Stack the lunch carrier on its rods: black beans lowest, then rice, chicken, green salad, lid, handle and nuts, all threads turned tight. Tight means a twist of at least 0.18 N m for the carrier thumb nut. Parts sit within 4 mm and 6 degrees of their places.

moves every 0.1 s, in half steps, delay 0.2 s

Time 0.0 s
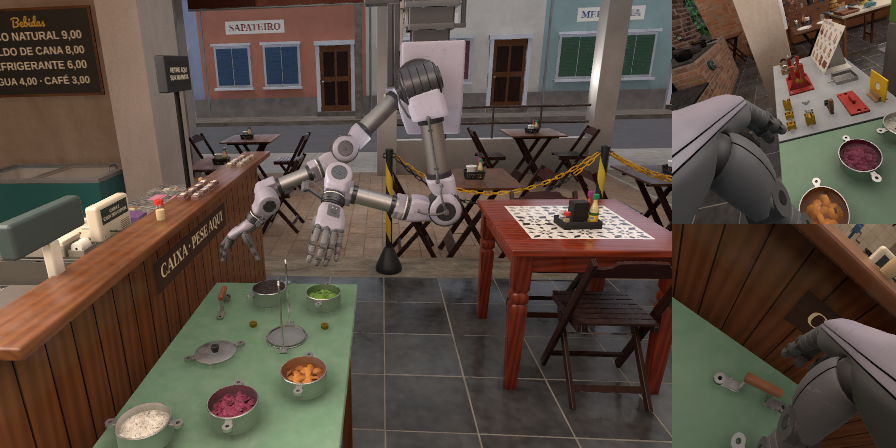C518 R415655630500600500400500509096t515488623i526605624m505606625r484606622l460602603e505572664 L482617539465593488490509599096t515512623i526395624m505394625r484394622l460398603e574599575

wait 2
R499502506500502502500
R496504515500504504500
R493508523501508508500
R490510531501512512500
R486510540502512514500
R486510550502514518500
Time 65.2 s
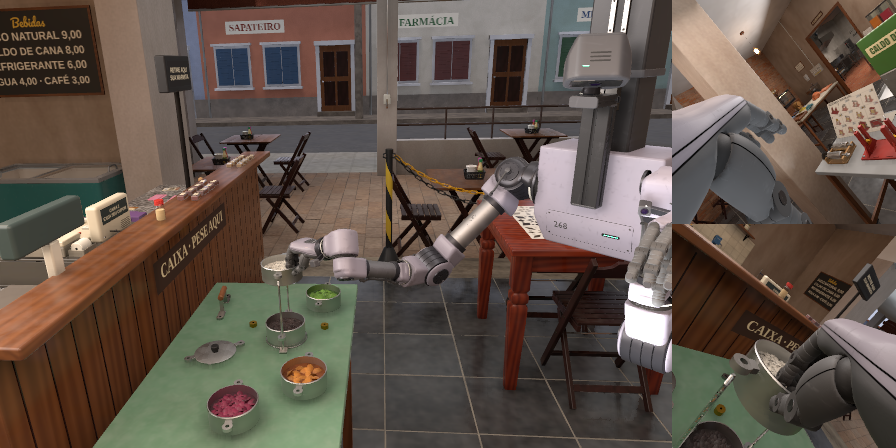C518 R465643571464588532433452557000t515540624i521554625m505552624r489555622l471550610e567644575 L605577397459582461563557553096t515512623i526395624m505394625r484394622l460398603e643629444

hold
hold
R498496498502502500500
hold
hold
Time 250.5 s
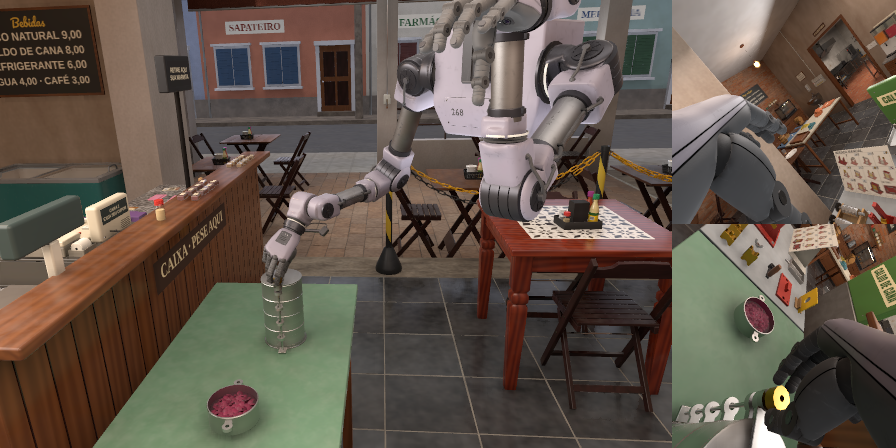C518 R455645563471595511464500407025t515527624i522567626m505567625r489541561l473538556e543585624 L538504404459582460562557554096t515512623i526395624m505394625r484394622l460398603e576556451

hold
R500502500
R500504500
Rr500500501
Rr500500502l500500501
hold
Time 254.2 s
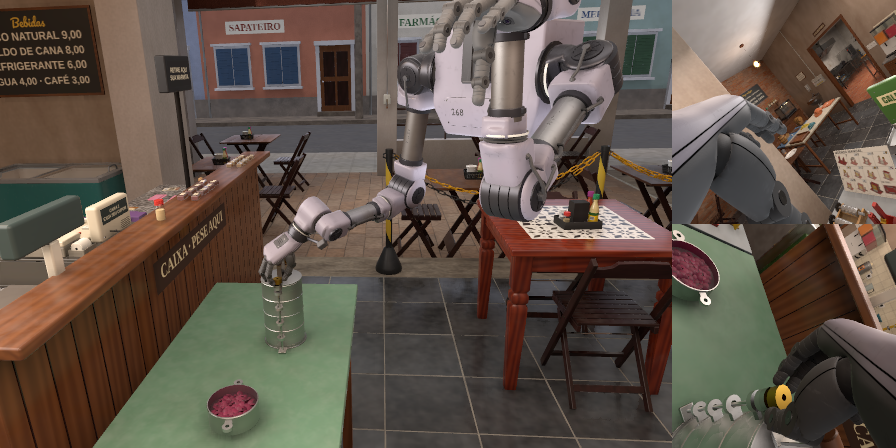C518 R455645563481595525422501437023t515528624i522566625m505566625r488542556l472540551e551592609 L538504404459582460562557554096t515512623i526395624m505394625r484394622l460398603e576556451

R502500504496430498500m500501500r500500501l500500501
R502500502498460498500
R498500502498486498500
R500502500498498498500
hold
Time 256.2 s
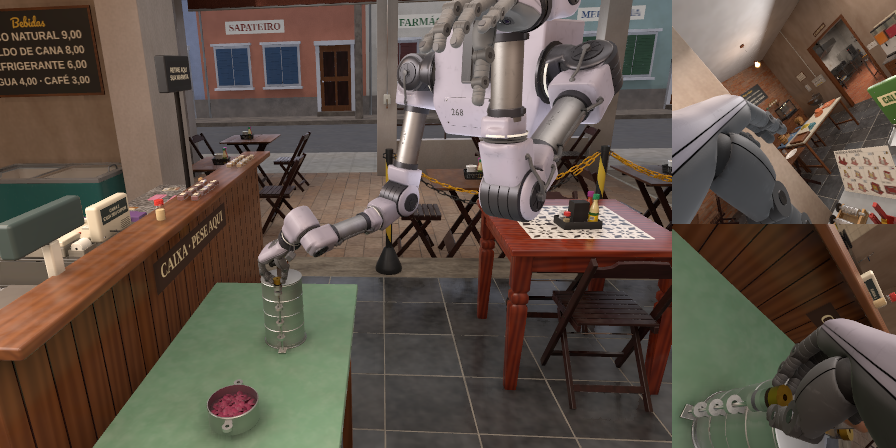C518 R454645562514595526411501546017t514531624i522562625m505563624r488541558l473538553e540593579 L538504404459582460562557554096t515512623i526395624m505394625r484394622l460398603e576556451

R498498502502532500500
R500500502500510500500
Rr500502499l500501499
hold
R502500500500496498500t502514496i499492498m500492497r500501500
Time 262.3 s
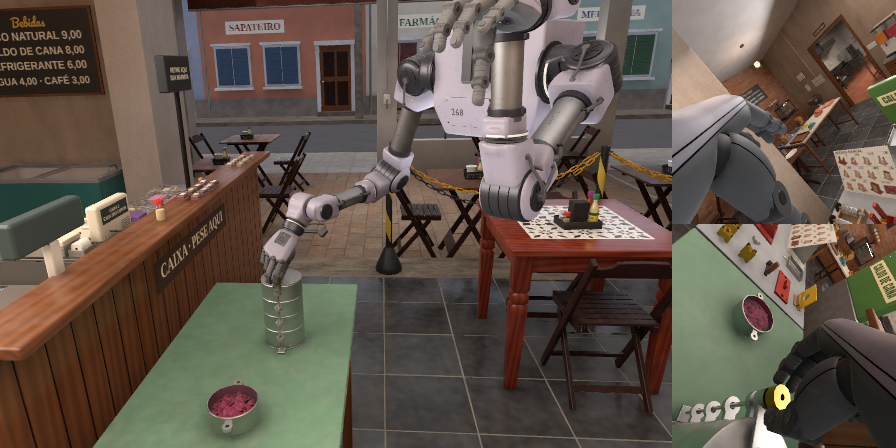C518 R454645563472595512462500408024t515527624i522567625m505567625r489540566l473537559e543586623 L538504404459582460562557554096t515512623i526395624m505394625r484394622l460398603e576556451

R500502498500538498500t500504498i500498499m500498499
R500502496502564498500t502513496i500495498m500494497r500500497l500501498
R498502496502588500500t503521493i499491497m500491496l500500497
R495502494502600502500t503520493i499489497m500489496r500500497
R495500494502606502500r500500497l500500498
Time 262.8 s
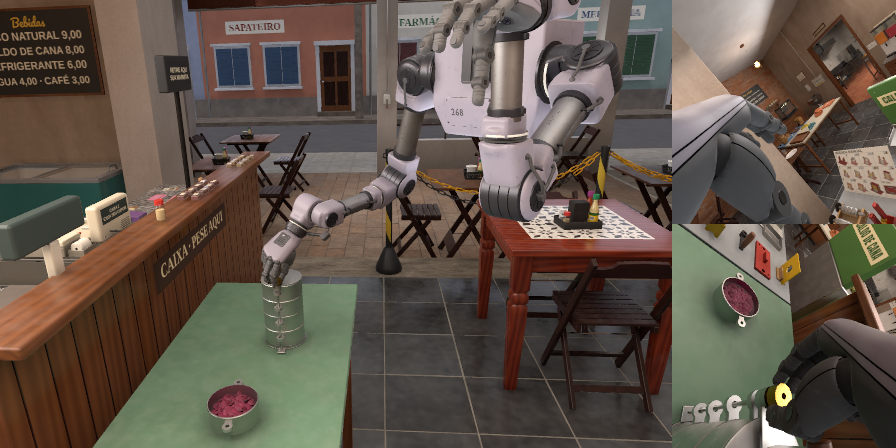C518 R455645563478595520435501424019t515531624i522565625m505565625r489540566l473538559e548590615 L538504404459582460562557554096t515512623i526395624m505394625r484394622l460398603e576556451

R494500497502610500500t502520493m500489496l500500498
R492502499502608500500r500500497l500500498
R492500499504604500500r500500497l500500498
R494500501504596500500
R494500503502580500500r500501497l500501498
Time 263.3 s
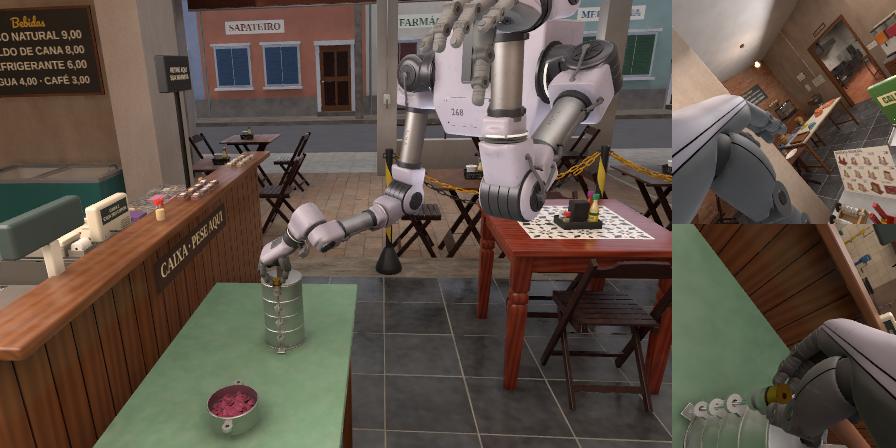C518 R454646562505595529401501513017t515532624i522564625m505564625r489540561l473538555e546594587 L538504404459582460562557554096t515512623i526395624m505394625r484394622l460398603e576556451

R496500502502560500500
R498500502502534498500
Rt503520493r500501499l500501499
hold
R500500502500500500500
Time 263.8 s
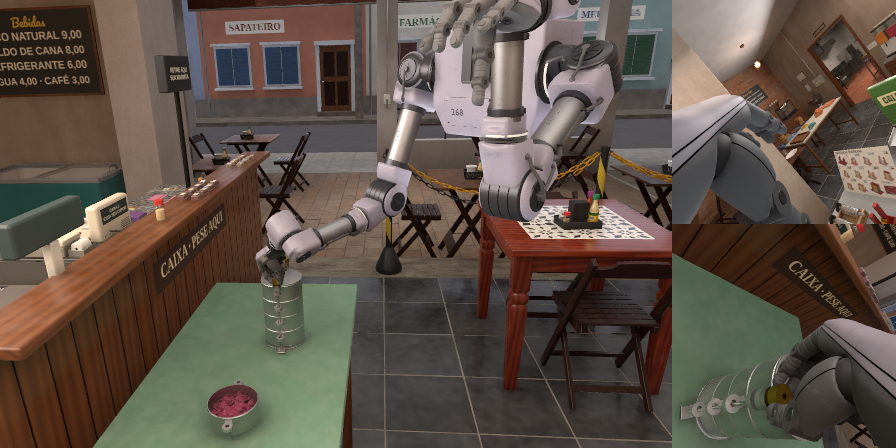C518 R454646562522595522429500570017t515532624i522564625m505565625r488541557l473538552e532590573 L538504404459582460562557554096t515512623i526395624m505394625r484394622l460398603e576556451

Rr500501499l500501499
R500500502500496500500t502515495i499492498m500492497
R502500500500480500500t500505499i500497499m500497499r500500501
R502500500500460500500t499500500i500501500m500501500r500499501l500499501
R504500500500436500500t499500500
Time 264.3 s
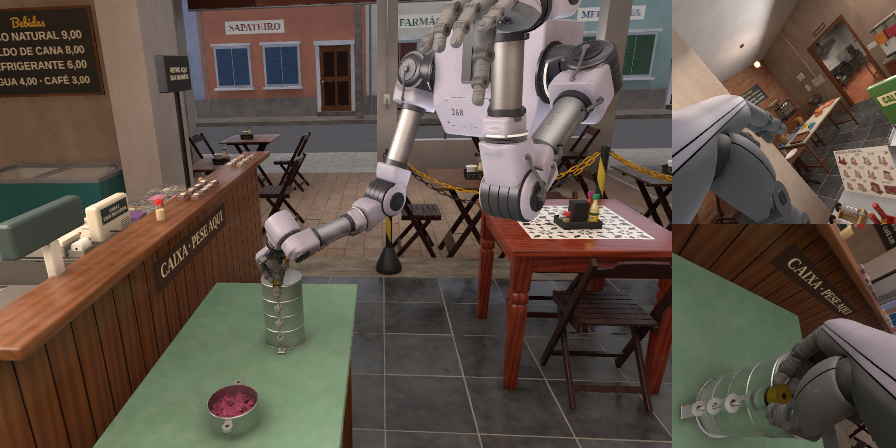C518 R454645562521595522427500568018t516532624i522564625m505564625r488543555l472540551e534591574 L538504404459582460562557554096t515512623i526395624m505394625r484394622l460398603e576556451

R506500499500416500500t500500499i500501500m500501500
R508502501500404500500t500500499i500501500m500501500
R506500503498398502500t499499500i500502500m500502500
R506500503498394502500t499499500
R506500503498396500500
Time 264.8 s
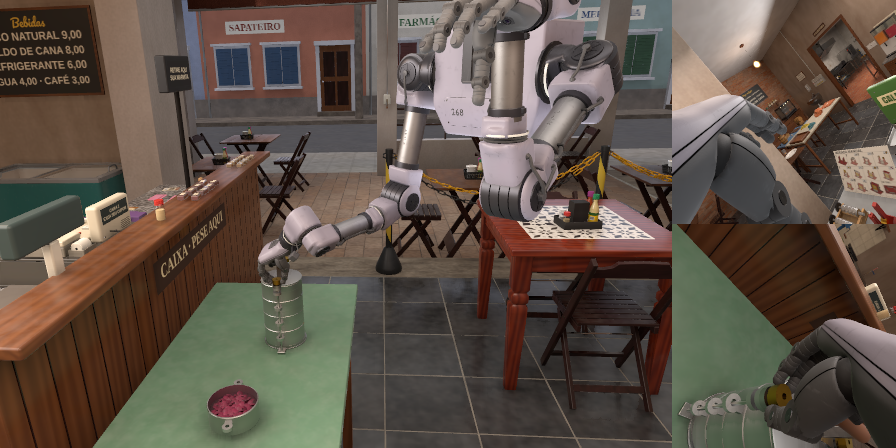C518 R454646562502595531400501503022t516529624i522566625m505566625r488542557l473539552e549595591 L538504404459582460562557554096t515512623i526395624m505394625r484394622l460398603e576556451

R506500503498398500500t500499500m500499500r500500501
R505498506498402500500i500499500m500499500r500499502l500500502
R503498506498414500500t500499500r500499503l500499503
R500498504498426500500r500499503l500499503
R502498502498456498500
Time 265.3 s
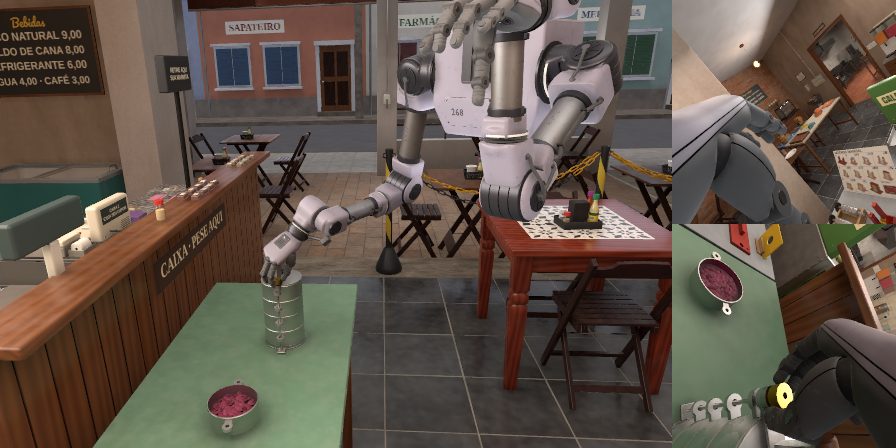C518 R455646563475595520438501421024t515528624i522567625m505567625r488541558l473539553e547589617 L538504404459582460562557554096t515512623i526395624m505394625r484394622l460398603e576556451

R500500500498486498500r500500502l500500501
Rr500500503l500500502
R500500500i500501500r500499504l500500503
Ri500499500m500498500r500499505l500499504
R500500500500504498500t500504500i500496500m500495500
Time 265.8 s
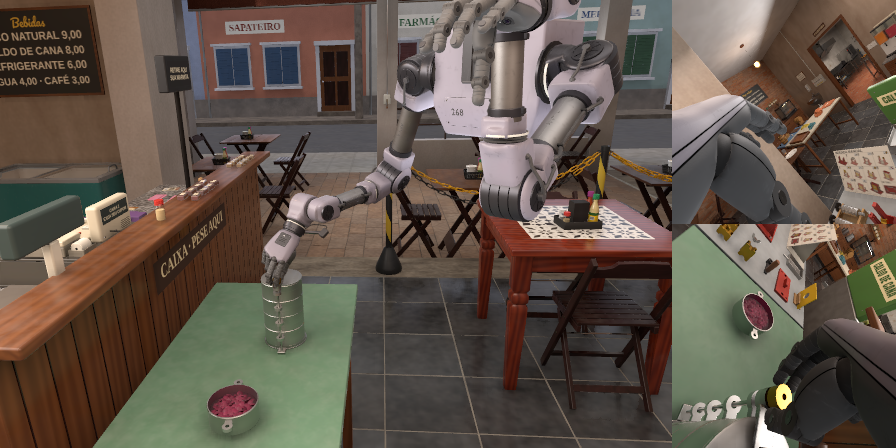C518 R455646563471595512462500408024t515527624i522566625m505567625r489541561l473538556e543586623 L538504404459582460562557554096t515512623i526395624m505394625r484394622l460398603e576556451

R498500498500510498500m500495500
R500500496500522500500i500496500m500500499
R500500498500540500500t500504499i500499500m500498499
R498502496500564500500t502513496i500495498m500494497r500500497l500500498
R495500494500586500500t503520494i499491497m500488496l500500497
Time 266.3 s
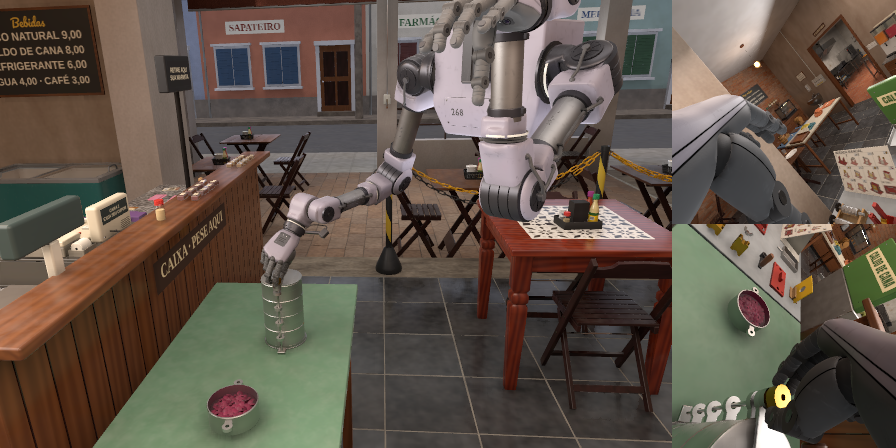C518 R455645562474595515450500414020t514529624i522563625m505565625r489540566l473537560e546588618 L538504404459582460562557554096t515512623i526395624m505394625r484394622l460398603e576556451

R495500494502602500500t502520493i499490496m500488495r500500497
R493500495502608500500t502520493i499490497r500500497l500500497
R492500497502606500500m500488495r500500497
R492500499502608500500r500500497l500500498
R492500501504602500500r500500497l500500498
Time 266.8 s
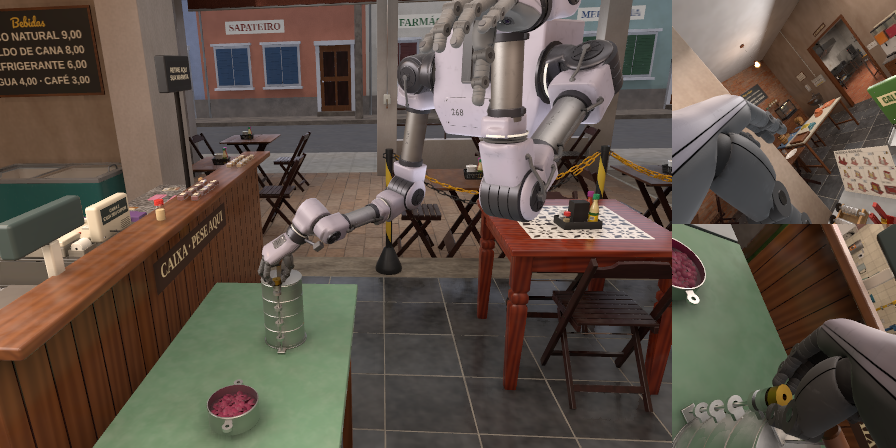C518 R454646562493596529404501473017t515531624i522563625m505564625r489540563l473537557e550594597 L538504404459582460562557554096t515512623i526395624m505394625r484394622l460398603e576556451

R494500501504598500500
R496498502502580500500r500501497l500501498
R496498502502560500500
R498498502502534498500
R500498500r500501499l500501499
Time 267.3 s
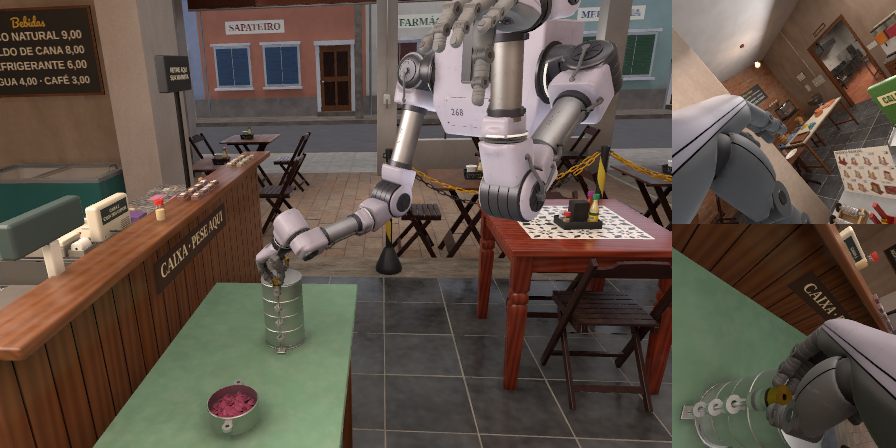C518 R453645562519595523423500564017t515531624i522563625m505564625r488540558l473538553e533591574 L538504404459582460562557554096t515512623i526395624m505394625r484394622l460398603e576556451

hold
hold
R502500500500480500500t501510497i500495498m500494498
R504500498500456500500t500499500i500499500m500499500
R506500497500434500500i500501500m500501500
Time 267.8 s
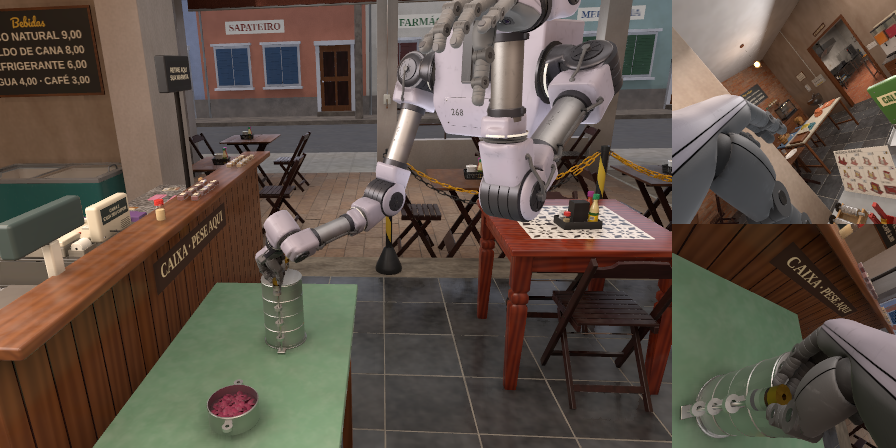C518 R453645562522595522429501571017t515531624i522563625m505564625r488542556l473539552e532590573 L538504404459582460562557554096t515512623i526395624m505394625r484394622l460398603e576556451

R506500499500416500500
R508500501500404500500t499500500i500501500m500501500
R508500503500398500500t499499500i500501500m500501500
R506500503498396500500t499498500i500501500m500502500
R506500503498394500500
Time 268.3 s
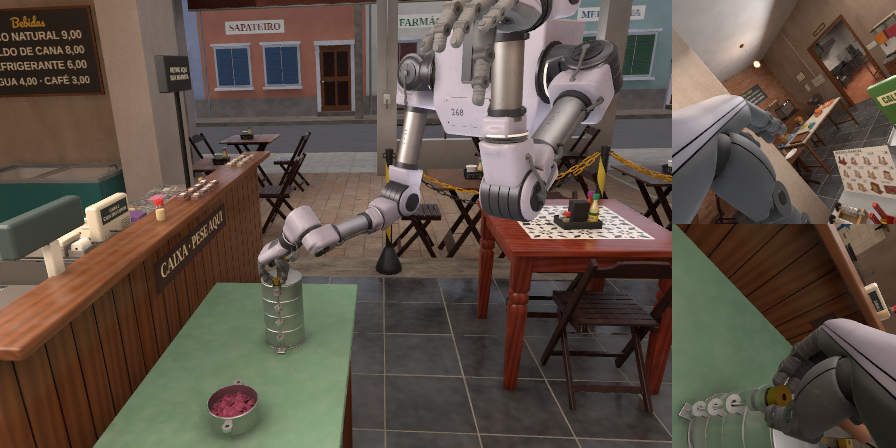C518 R454645562505595531401501513021t516529624i522565625m505565626r488542556l473539552e546594586 L538504404459582460562557554096t515512623i526395624m505394625r484394622l460398603e576556451

R507500505498398500500
R505500506498402500500r500499501l500499501
R503498506498414500500i500501500r500499505l500499504
R502498504496426500500
R500500502496456498500
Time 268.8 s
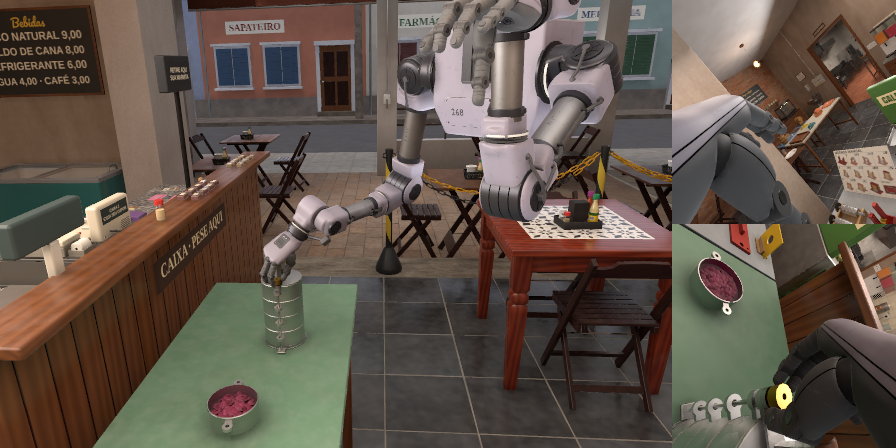C518 R455646562477595522432501427024t515527624i522566625m505567626r488541556l473539552e549591612 L538504404459582461562557554096t515512623i526395624m505394625r484394622l460398603e576556451

R500500502r500500503l500500502
Rt500499500r500499503l500500503
R500500500500500500500r500499504
Rr500500503l500500502
Rt500501501i500498500m500498500
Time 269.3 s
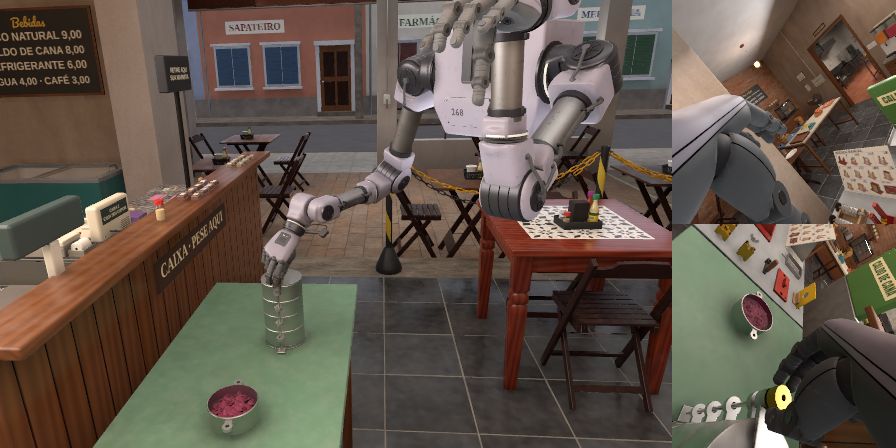C518 R455645562472595512461500408025t515527624i522567625m505567626r489540563l473538557e543586623 L538504404459582460562557554096t515512623i526395624m505394625r484394622l460398603e576556451

R500502500500504500500t500504501i500495500m500494500l500500501
R498502500500510500500t500504500
R500500498500522498500t500502499i500499499m500499499
R500500498500540500500t501510497i500497499m500497498r500500499l500500499
R498502498502564500500t502518494i499493497m500493496r500500497l500500497
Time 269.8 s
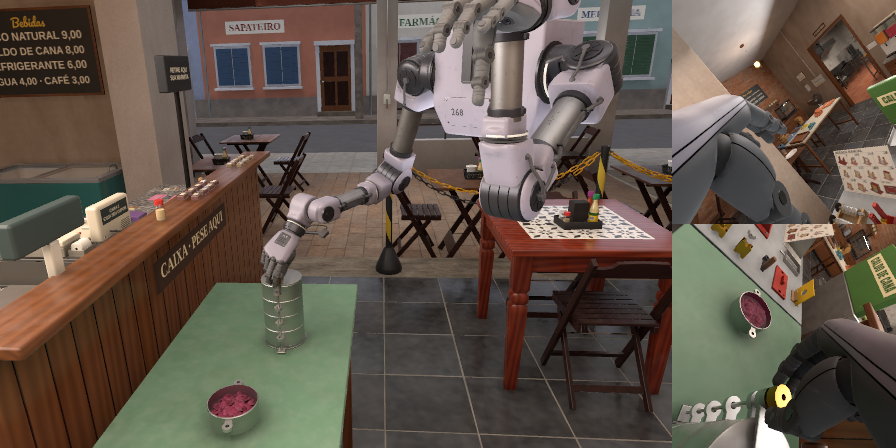C518 R454645562472595514455500410020t515528625i522564626m505564626r489540566l473538559e545587620 L538504404459582460562557554096t515512623i526395624m505394625r484394622l460398603e576556451

R496500496502586500500t503521493i499490497m500490496
R493500495502602500500i499489497m500489496r500500497
R493500495502608502500i499489497m500489496r500500497l500500498
R492500497502610502500l500500498
R492500499502606502500t502520493r500500497l500500498
